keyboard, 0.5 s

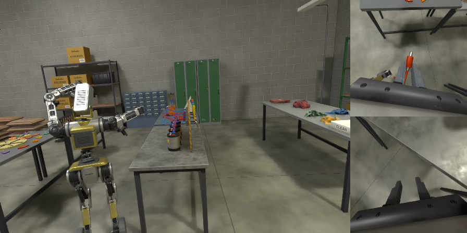R -576 597 2061, 34 86 37, 73 0 -69, 36. L -1004 222 1976, -46 87 20, 40 0 92, 15. Base. Camera 1500, -2 21 98, 100 7 0

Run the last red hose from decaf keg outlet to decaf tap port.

L> x15 B 22 0 -1.7
